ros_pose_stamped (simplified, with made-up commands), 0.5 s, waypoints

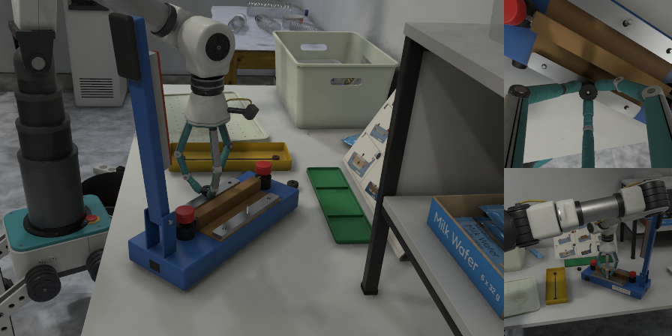R 204 -632 776, 1 0 -100, -93 -37 -1, 19, tips 0 -16 199, 15 8 199, -13 8 199. Base. Camera -184 -1440 1282, 46 76 -45, 87 -50 4
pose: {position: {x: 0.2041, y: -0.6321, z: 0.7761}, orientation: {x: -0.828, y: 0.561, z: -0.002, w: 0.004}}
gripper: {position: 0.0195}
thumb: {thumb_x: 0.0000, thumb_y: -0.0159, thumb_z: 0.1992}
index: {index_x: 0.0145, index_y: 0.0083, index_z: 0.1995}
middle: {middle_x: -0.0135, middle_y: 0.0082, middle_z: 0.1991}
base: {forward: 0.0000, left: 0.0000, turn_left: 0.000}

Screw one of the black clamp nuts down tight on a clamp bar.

pose: {position: {x: 0.2041, y: -0.6321, z: 0.7758}, orientation: {x: -0.908, y: 0.419, z: -0.003, w: 0.003}}
gripper: {position: 0.0232}
thumb: {thumb_x: 0.0000, thumb_y: -0.0184, thumb_z: 0.1994}
index: {index_x: 0.0159, index_y: 0.0088, index_z: 0.1996}
middle: {middle_x: -0.0147, middle_y: 0.0088, middle_z: 0.1992}
base: {forward: -0.0001, left: -0.0001, turn_left: 0.000}
